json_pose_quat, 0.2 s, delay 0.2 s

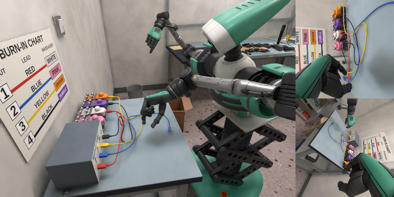R 376 -400 242, 40 -14 -90, 34 94 1, 11, tips 15 28 124, 15 66 126, 7 43 74, -10 40 66, -21 39 59. L 530 117 97, 50 49 -72, -70 72 0, 12, tips 15 -28 124, 15 -67 125, 6 -43 75, -10 -40 66, -21 -39 60. Base. Camera 637 606 489, -19 -85 -49, -97 24 -4
{"right": {"position": [0.376, -0.400, 0.242], "rotation": [0.215, 0.171, 0.961, -0.035], "gripper": 0.011, "thumb": [0.015, 0.028, 0.124], "index": [0.015, 0.066, 0.126], "middle": [0.007, 0.043, 0.074], "ring": [-0.010, 0.040, 0.066], "little": [-0.021, 0.039, 0.059]}, "left": {"position": [0.530, 0.117, 0.097], "rotation": [0.346, -0.349, 0.859, 0.143], "gripper": 0.012, "thumb": [0.015, -0.028, 0.124], "index": [0.015, -0.067, 0.125], "middle": [0.006, -0.043, 0.075], "ring": [-0.010, -0.040, 0.066], "little": [-0.021, -0.039, 0.060]}, "base": [0.000, 0.000, 0.000]}

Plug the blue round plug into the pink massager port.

{"left": {"position": [0.468, 0.083, 0.096], "rotation": [0.311, -0.515, 0.769, 0.216], "thumb": [0.015, -0.027, 0.124], "index": [0.015, -0.066, 0.125], "middle": [0.006, -0.043, 0.074], "ring": [-0.010, -0.040, 0.065]}}
